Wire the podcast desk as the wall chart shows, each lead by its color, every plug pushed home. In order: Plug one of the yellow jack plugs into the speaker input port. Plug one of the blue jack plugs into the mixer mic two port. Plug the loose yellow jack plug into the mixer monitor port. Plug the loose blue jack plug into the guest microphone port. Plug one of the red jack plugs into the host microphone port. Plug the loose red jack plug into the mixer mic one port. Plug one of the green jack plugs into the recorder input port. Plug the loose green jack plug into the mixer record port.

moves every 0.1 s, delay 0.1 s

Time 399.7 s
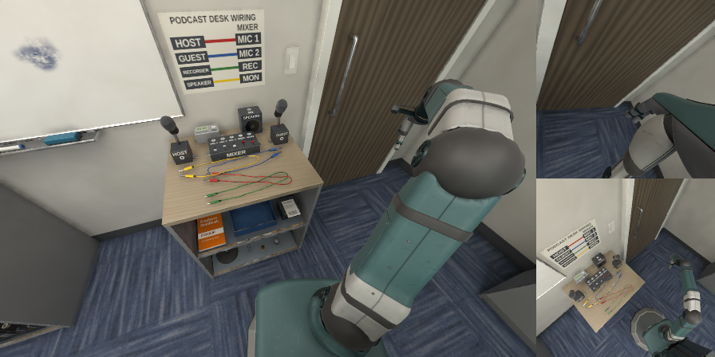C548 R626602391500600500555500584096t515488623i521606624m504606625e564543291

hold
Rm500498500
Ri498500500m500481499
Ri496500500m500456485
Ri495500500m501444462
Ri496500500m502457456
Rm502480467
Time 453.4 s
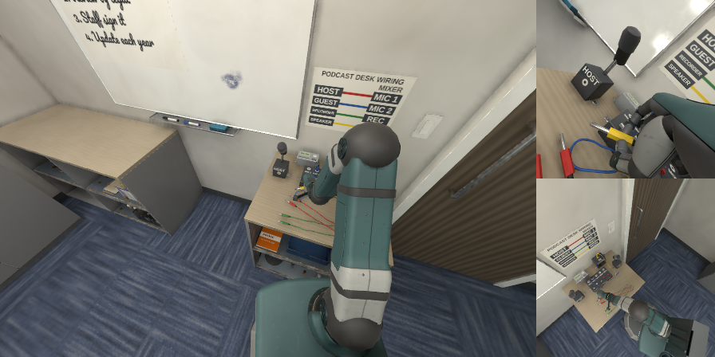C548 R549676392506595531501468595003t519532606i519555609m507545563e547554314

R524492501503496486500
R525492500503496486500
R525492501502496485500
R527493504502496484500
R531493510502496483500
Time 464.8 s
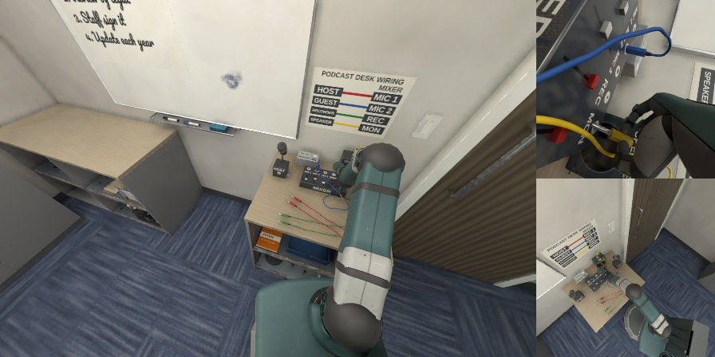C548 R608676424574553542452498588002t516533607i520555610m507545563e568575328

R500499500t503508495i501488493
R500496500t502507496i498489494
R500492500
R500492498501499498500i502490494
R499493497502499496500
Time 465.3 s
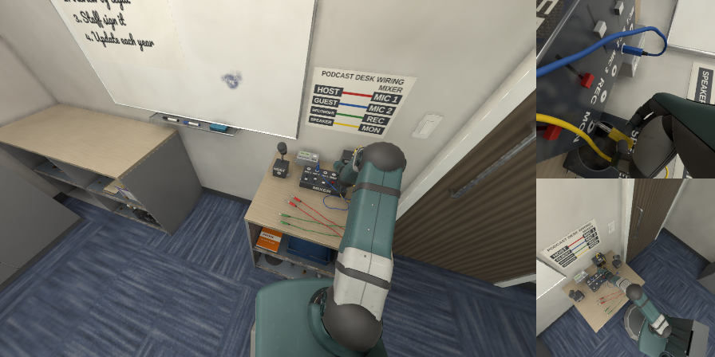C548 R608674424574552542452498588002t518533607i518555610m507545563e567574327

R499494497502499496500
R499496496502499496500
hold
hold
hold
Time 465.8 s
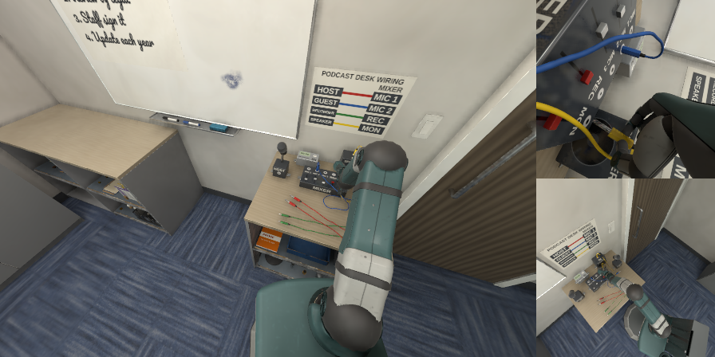C548 R608672422576546545450498587002t518533607i518555610m507545563e567573326

R498502496503497492500
R496504494506495485500
R498504497505497489500t500507495i502489493
R501503503502499496500
R503503506
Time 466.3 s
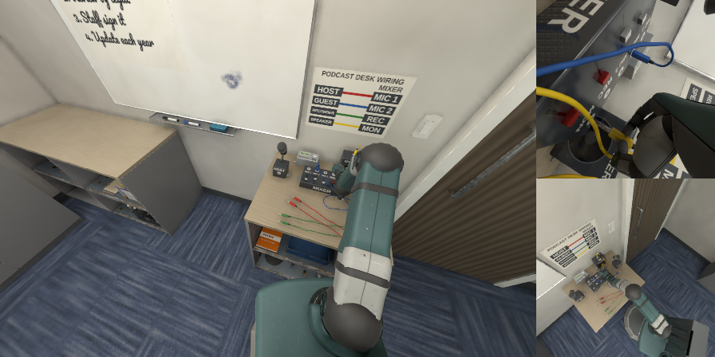C548 R607673421580533551446500584002t518533607i518555610m507545563e567575328

R503504506t500506496
R502504506
R502504505
R501503504
R500503502
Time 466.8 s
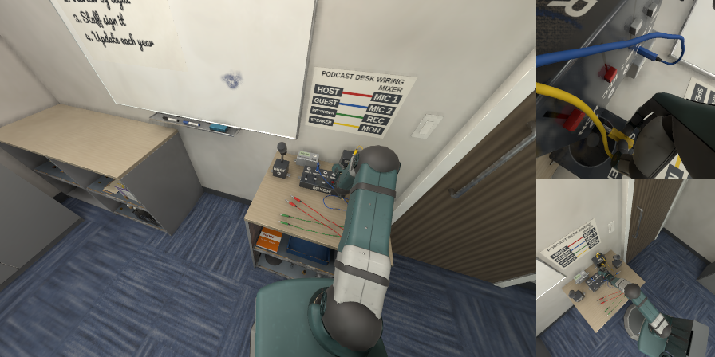C548 R608675424580532551446500584002t517533607i518555610m507545563e568579330

R500504500
R500503500
R500502500
hold
hold
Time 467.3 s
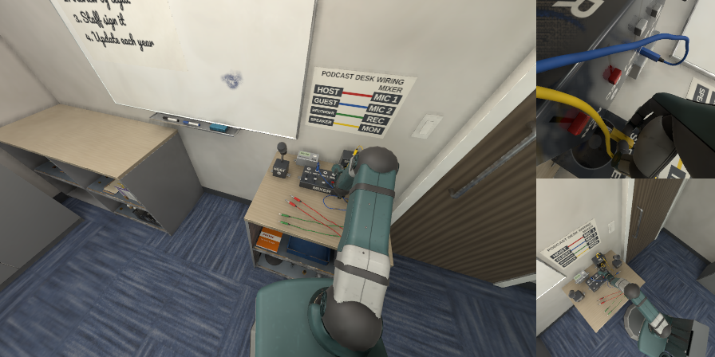C548 R608676425580532551446500584002t517533607i518555610m507545563e568580330

R499503498498500503500t502510494i503485491m500500501
R497504496497501505500t502515491i504482487
R497506496497501505500t503517490i505479485
R498508497497501504500t503520487i505477482
R498512498t504522485i506476480m500500499
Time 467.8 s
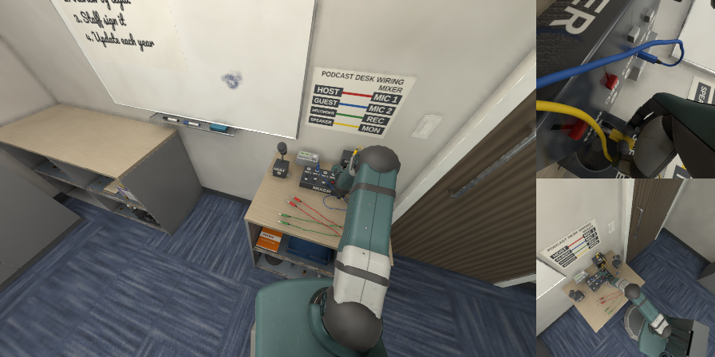C548 R607677424578539549447500585002t516533607i518555610m507545563e568579330

R499514498t505524483i507474478
R500517498499500501500t506525482i507473476
R500517500
R500519499
R500522500
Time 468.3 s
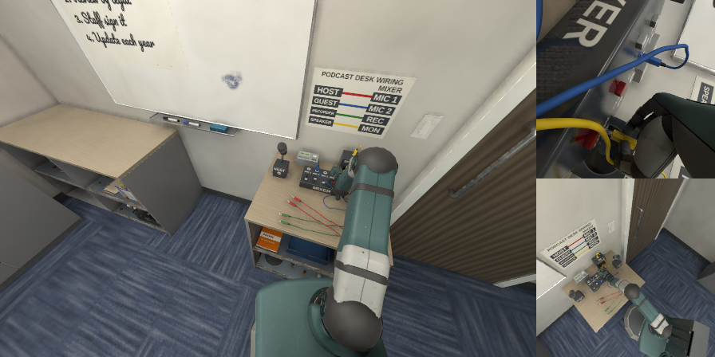C548 R607680424578540549448499585001t514534607i518555610m507545562e568581332

hold
R501514500
hold
hold
R501505501
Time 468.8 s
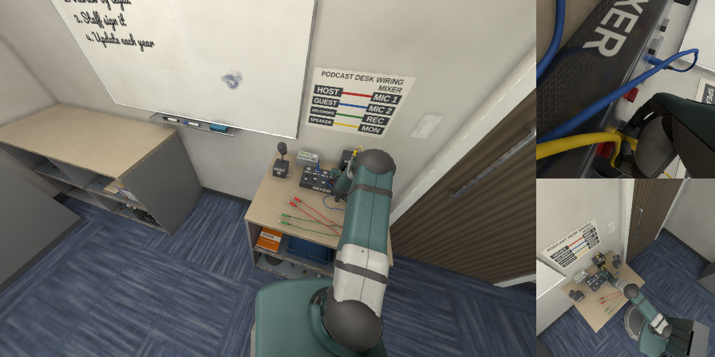C548 R607683423578540548448499585001t513534607i518555610m507545562e568583332

R501502501
R501500501
R501498500499500500500
R501498500
hold
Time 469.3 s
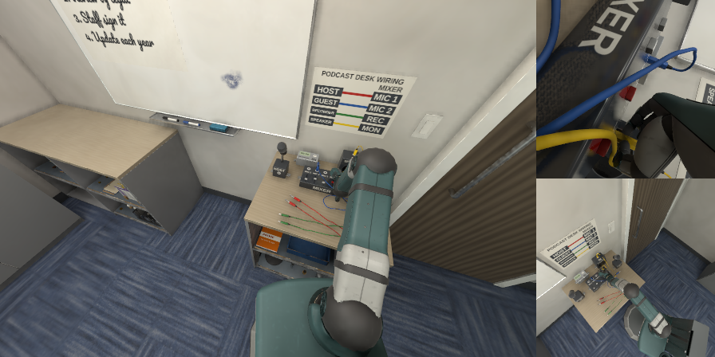C548 R607683422578541548448500585001t515534607i518555610m507545562e568582331

hold
Rt503514492i504484490
Rt499500500i500499500
Rt500498500i500502500
R501499501t500495501i500504500
Rt500490499i499512498m500499503
Rt501490499i499512497m500499506
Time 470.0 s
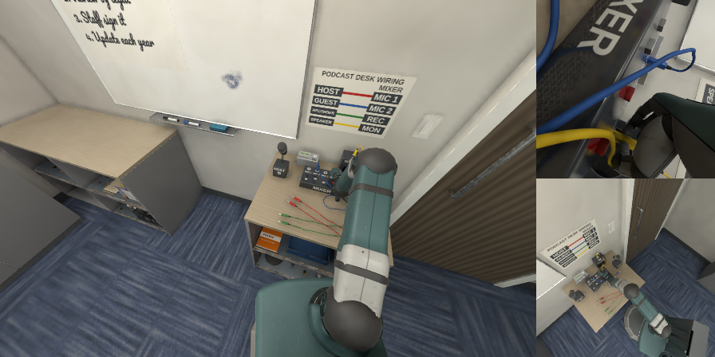C548 R607683422578541548448500585005t515532608i518558610m507545562e568582331

Rt502495499i499508498m500500507
Rt502502499i500501499m500500506
R496497497t501505500m499500506
R489492493500499500500i500498500
R484485485499499503500
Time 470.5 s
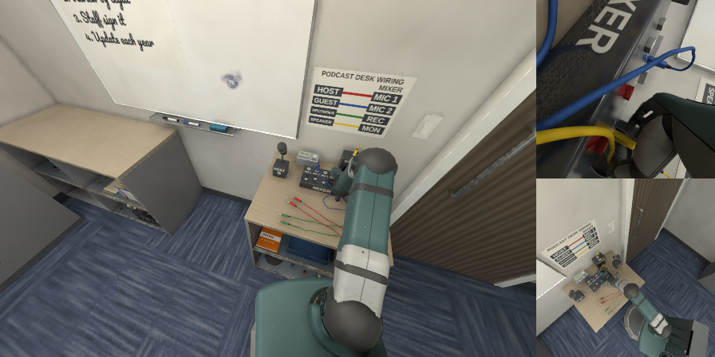C548 R606682422578541548447500585015t517526606i517567608m507544571e568581331

R483479477498501507500m500500502
R486475471497503511500
R490475469496506514500
R496479470495508516500
R501484471495509516500
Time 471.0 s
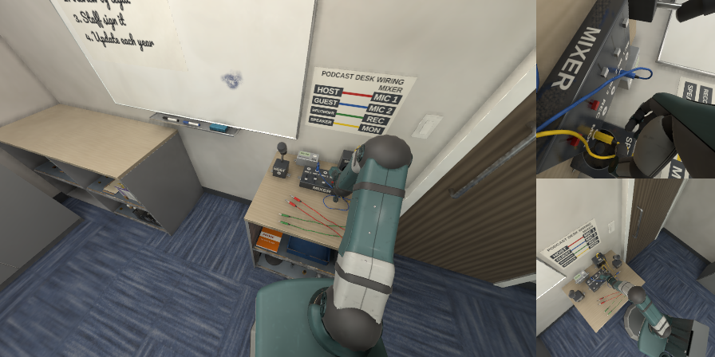C548 R598672410572554543451496587012t517528607i517566608m506544574e563564321

R505490474496510516500
R509497478496511515500
R514504482496512514500
R518509485496512513500
R521513487496513513500
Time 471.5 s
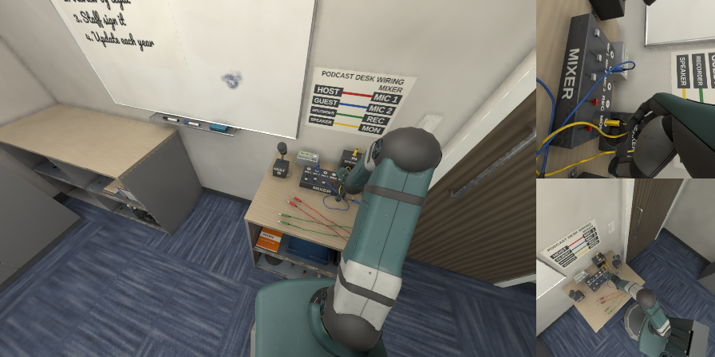C548 R601669396560576526470492595012t517528607i517566608m506544574e564555311

R523517487497514513500
R523518488497514512500
R523518489497513511500
R524517489497514511500
R523518489498514511500
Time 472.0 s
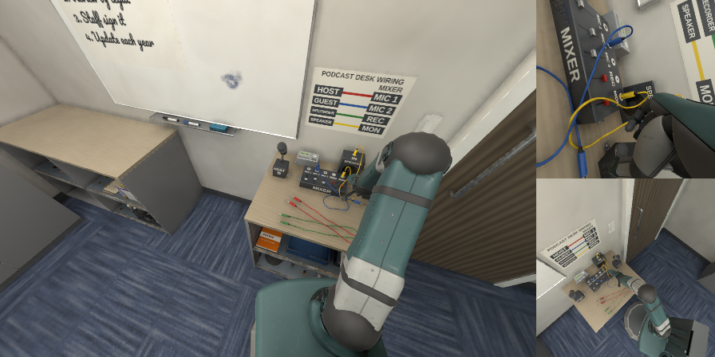C548 R612678389545589508496493600012t517528607i517566608m506544574e570558312

R519515490498512509500
R515511492499509506500
R509506495499505504500
hold
hold
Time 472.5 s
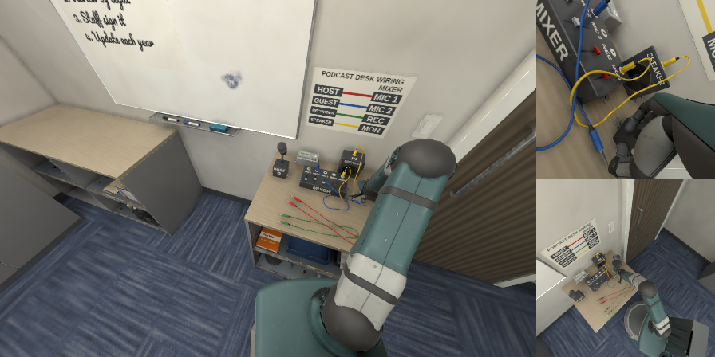C548 R620685384531595497516497599012t517528607i517566608m506544574e576562313

hold
R498510501t500499500
R495521502500500501500
R495528503
R496528502501500501500
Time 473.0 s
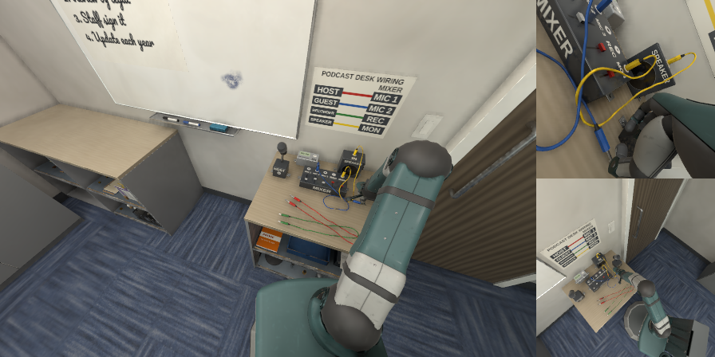C548 R619689384530595497516498599013t517527607i517566608m506544574e577565315

R498522501
R499515500500500500500
R500507500
hold
Rt501500500i500501500
